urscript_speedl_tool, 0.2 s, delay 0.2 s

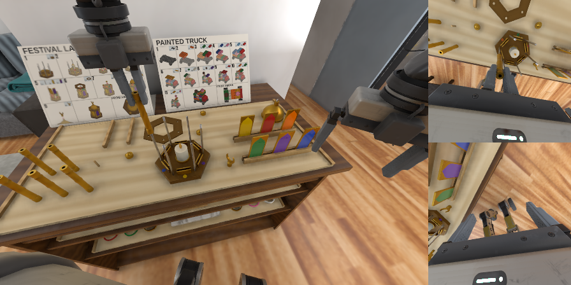R 265 234 190, 0 100 0, 87 0 -50, 110. L -165 174 301, 0 100 0, 98 0 22, 16. Base. Head 12 46. Camera 428, 0 72 70, 100 0 0

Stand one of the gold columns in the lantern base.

speedl(in_tool([0.000, 0.000, 0.000, 0.00, 0.00, 0.00]), a=5) # right
rq_move(0) # right
speedl(in_tool([0.000, 0.000, 0.030, 0.00, 0.00, 0.00]), a=5) # left
rq_move(233) # left
set_base([0.000, 0.000, 0.00])
set_head([0.00, 0.00])
